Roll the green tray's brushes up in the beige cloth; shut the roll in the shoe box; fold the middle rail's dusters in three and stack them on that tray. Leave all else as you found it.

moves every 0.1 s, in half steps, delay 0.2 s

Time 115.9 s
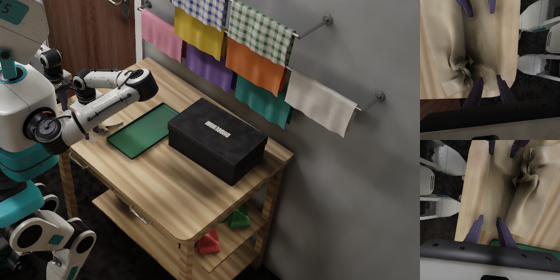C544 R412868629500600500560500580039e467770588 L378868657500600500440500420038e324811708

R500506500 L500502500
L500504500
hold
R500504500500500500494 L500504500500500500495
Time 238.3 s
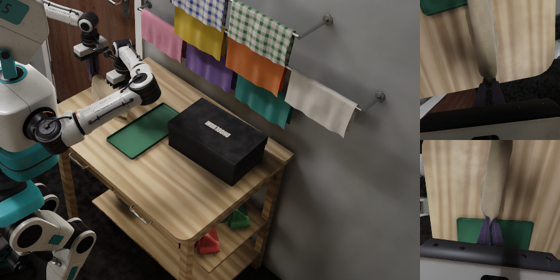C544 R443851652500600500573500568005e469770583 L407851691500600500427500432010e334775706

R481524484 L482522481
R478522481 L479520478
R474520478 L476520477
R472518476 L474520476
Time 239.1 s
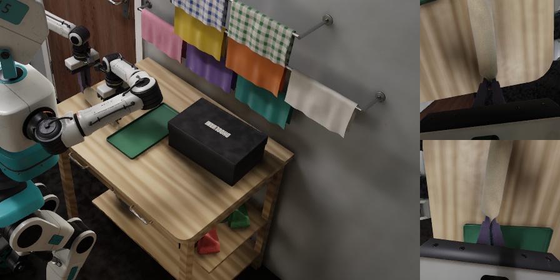C544 R434861644500600500573500568005e471773582 L398861682500600500427500432010e329778708

R475516479e498496501 L476516477
R478512481 L480512480
R480512482 L482510481
R484510487 L485510484
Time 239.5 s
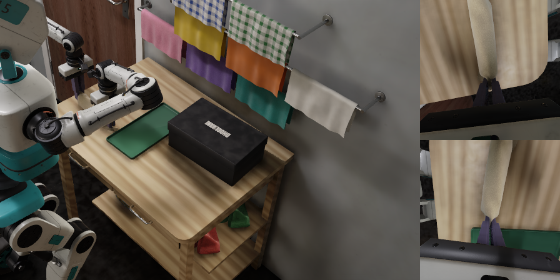C544 R428864639500600500573500568005e471773582 L392864677500600500427500432010e326779708

R488508490 L489510489
R492506495 L493506494
hold
hold
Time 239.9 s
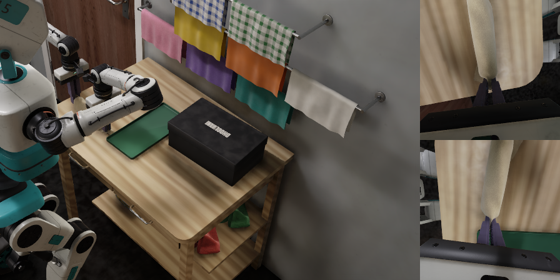C544 R425866636500600500573500568005e471773582 L390866674500600500427500432010e325780709

hold
R500500500500500500534 L500500500500500500529
R502498499500500500536 L500500500500500500531
R502492499 L498494501
R503484497 L497486503
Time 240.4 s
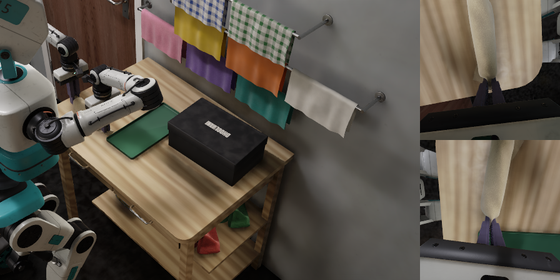C544 R425866636500600500573500568008e471773582 L389866674500600500427500432010e325780709

R506468493 L497466503
R508450493 L498448505
R511434489 L495434508e479464495
R512430487 L493430509
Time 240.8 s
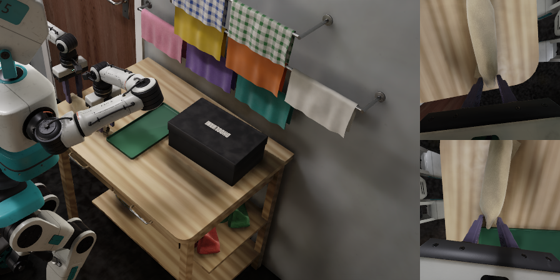C544 R426859635500600500573500568041e471770578 L389859675500600500427500432041e323777708

R509454490 L496454506
L499486503
hold
hold
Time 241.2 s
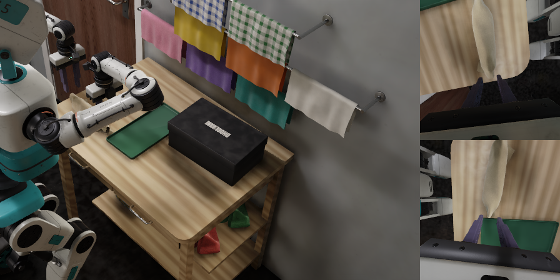C544 R428850633500600500573500568041e472766573 L388850676500600500427500432041e320772708

R523474487502500495500e502482471 L497474510503500497500
R547446476505498492500e506472442 L494446519508498493500
R555434471508496493500e509476426 L491434522509496490500
R555438471508496493500 L491438522508496493500
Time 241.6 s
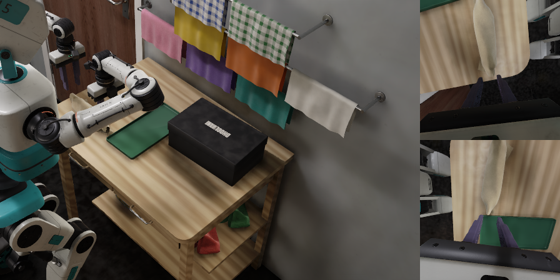C544 R433844631503600502573496569041e473763567 L387844679503600502427504431041e317770707

R556438473507496491500 L492440524508496493500
R555436471507496491500 L492438524508496493500
R555436471507498491500 L492436524508498493500
R552442474507498491500 L493440522508498493500
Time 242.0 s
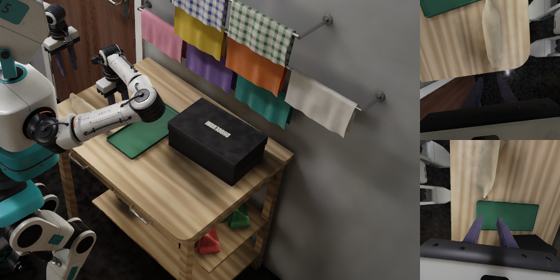C544 R445830624508599509570488570041e474761551 L385830684509599509430512430041e310766706

R532466484 L496464512505498496500
R511488494
hold
L499502503
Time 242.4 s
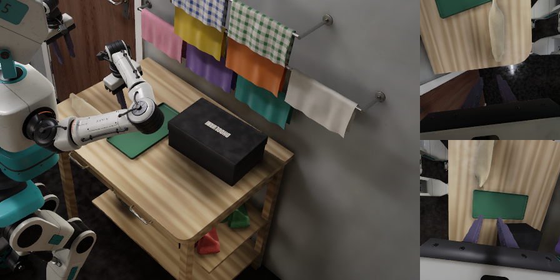C544 R453822620512598513569483571041e474761543 L384822686512598512431517429041e306764704

B499500500
B492500500
B479500500
B463500501
